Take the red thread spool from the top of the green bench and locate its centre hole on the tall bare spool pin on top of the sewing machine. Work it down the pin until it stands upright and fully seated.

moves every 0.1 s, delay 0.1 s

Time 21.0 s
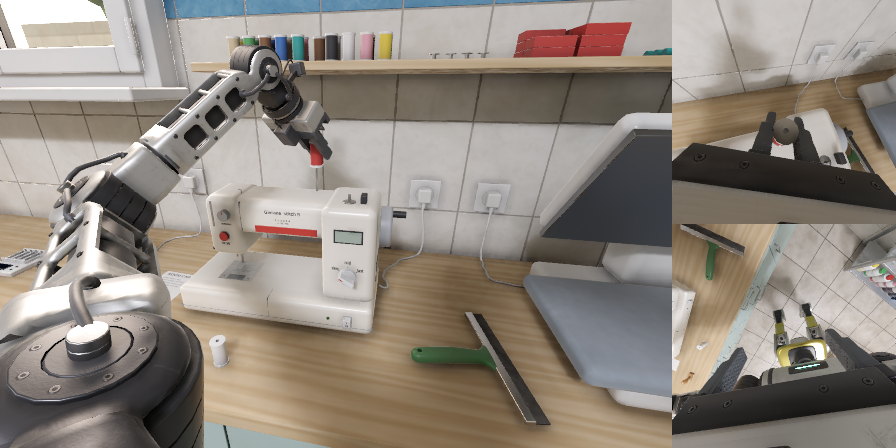C524 R547504267500600500556500417110e562471200 L495532411542571557581500441024e433535336

L499504500
L499505500
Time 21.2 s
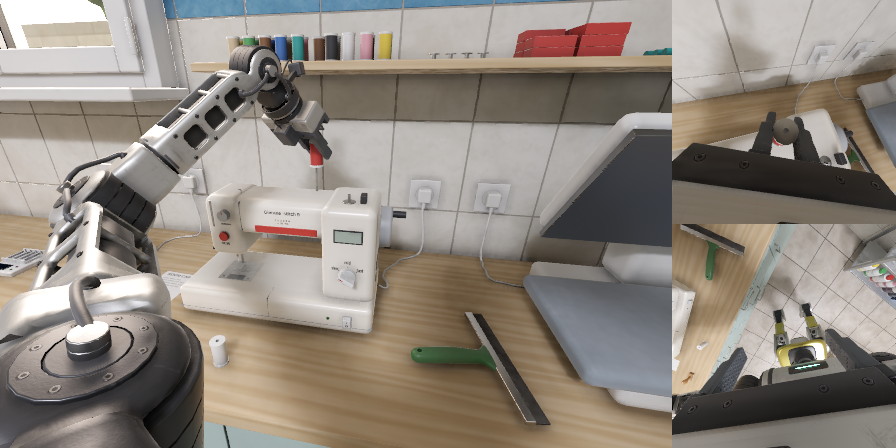C524 R547504267500600500556500417110e562471200 L495532411542570557581500441024e432535336

hold
hold
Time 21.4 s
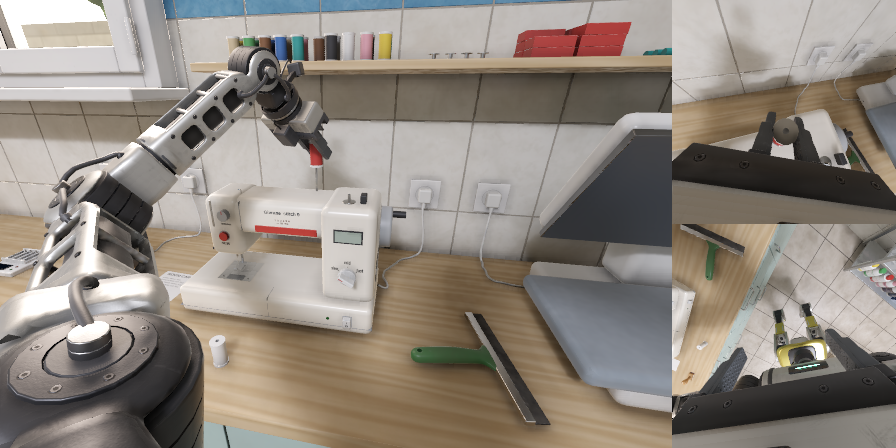C524 R547504267500600500556500417110e562471200 L495532411543569558581500441024e431535335

L498504499
L497503498
L496502500
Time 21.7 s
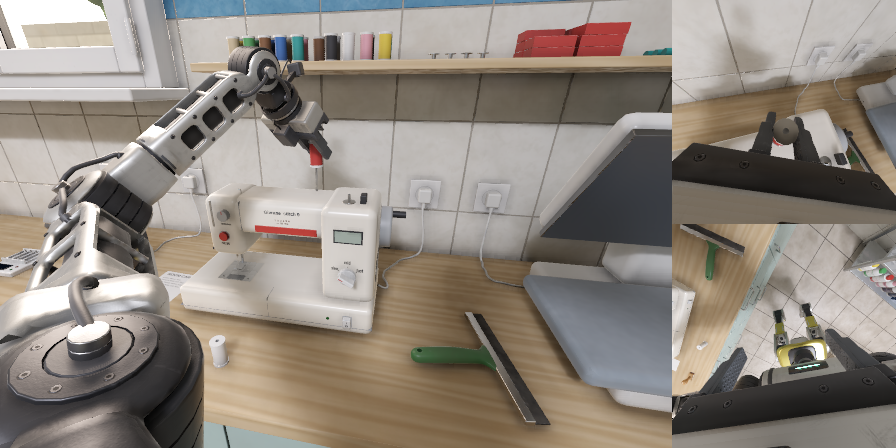C524 R547504267500600500556500417110e562471200 L494532411542570558581500441024e431535335

L497502502
L499502504
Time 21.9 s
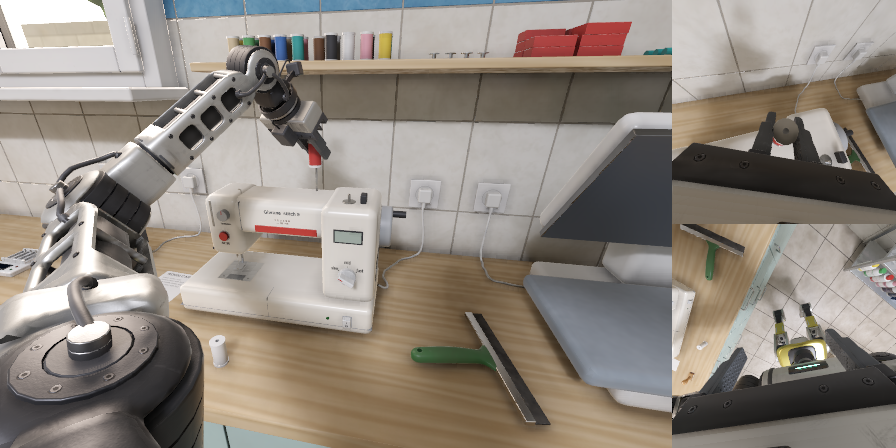C524 R547504267500600500556500417110e562471200 L494532410542570558581500441024e431535335

L501502505
L504502504
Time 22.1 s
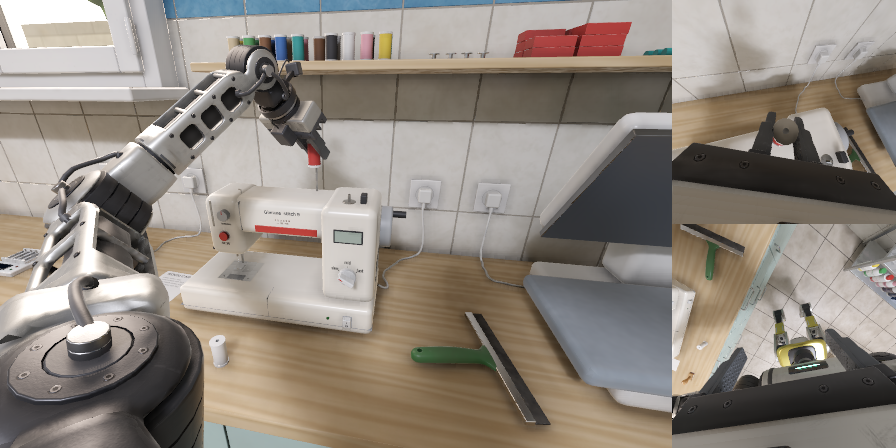C524 R547504267500600500556500417110e562471200 L494532411542570557581500441024e432535336

L505502501
L505502498
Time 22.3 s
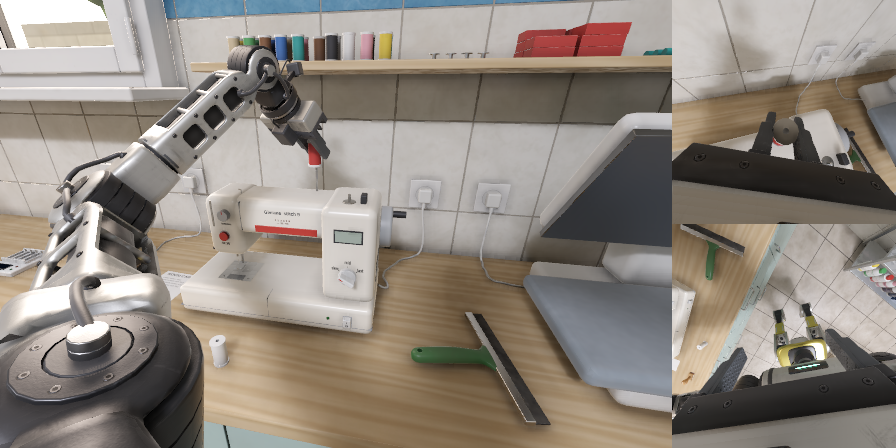C524 R547504267500600500556500417110e562471200 L494532412542571557581500441024e433535336

L505502497
L502502496
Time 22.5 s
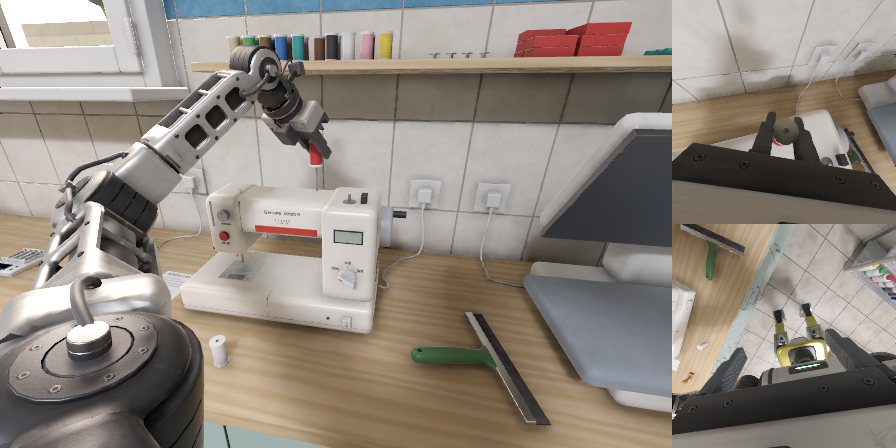C524 R547504267500600500556500417110e562471199 L495532411542570558581500441024e433535336

L500502496
L497502498
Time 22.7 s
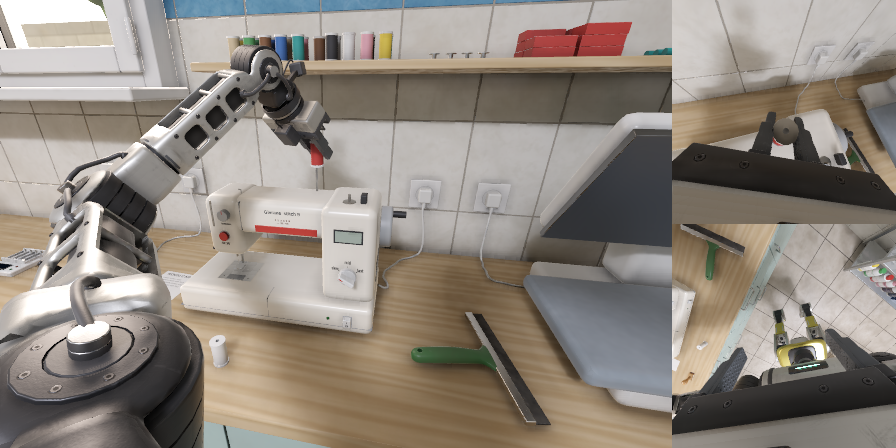C524 R547504267500600500556500417110e562471199 L495532410542570558581500441024e432535335

L496502500
L498503502
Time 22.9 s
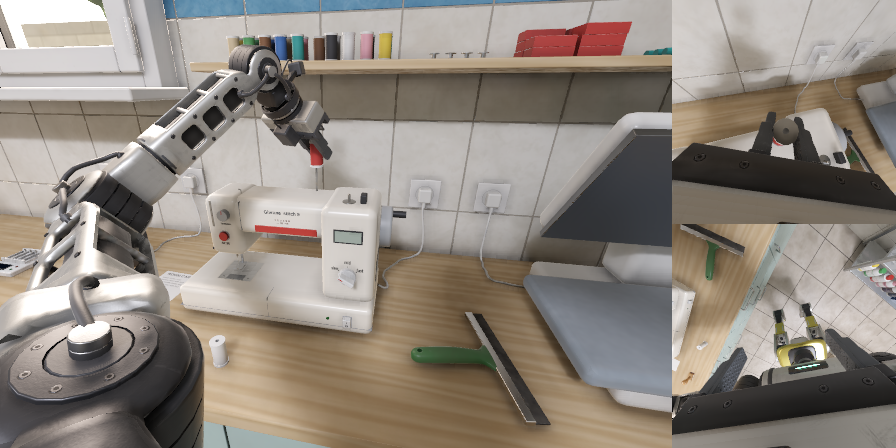C524 R547504267500600500556500417110e562471200 L494532410542570558581500441024e431535335

L500504503
L501505503
